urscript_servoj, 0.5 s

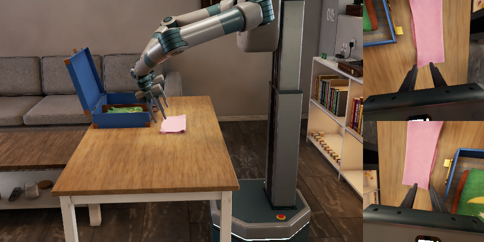R joints 77 15 -113 78 102 -70 -31, 538 -61 78, -34 1 -94, 94 0 -34, 40. L joints 77 24 -112 81 100 -72 -36, 544 147 77, -35 0 -94, -94 0 35, 40. Torso joints 816. Base. Camera 441 2065 701, 0 -95 -32, -100 1 -2
servoj([1.3524, 0.2631, -1.9805, 1.3631, 1.7832, -1.2284, -0.5373]) # right
rq_move(175) # right
servoj([1.3455, 0.4254, -1.9603, 1.4191, 1.7400, -1.2565, -0.6225]) # left
rq_move(175) # left
set_torso([0.816])
set_base([0.000, 0.000, 0.0000])

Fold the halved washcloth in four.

servoj([1.3712, 0.2598, -1.9927, 1.4166, 1.7529, -1.2011, -0.4009]) # right
servoj([1.3711, 0.4849, -1.9746, 1.5246, 1.6808, -1.2184, -0.5654]) # left
rq_move(169) # left
set_base([0.000, 0.000, 0.0004])
